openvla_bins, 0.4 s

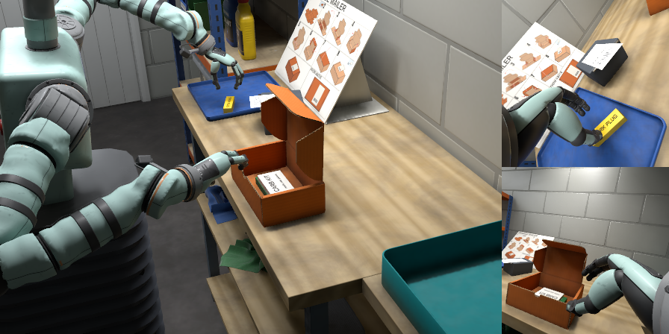R -50 10 1280, 22 19 96, 82 -56 -8, 50, tips 13 8 105, 18 71 106, 3 71 106. L -68 -232 1909, 7 87 48, -99 3 10, 38, tips 13 -14 104, 18 -65 105, 3 -65 105. Base. Camera 1659, -7 -87 -49

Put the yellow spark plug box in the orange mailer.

128 128 128 128 128 128 156 128 128 128 128 128 128 128 128 128 128 158 145 128 128 128 121 128 128 128 128 128 128 128 128 128 128 128 128
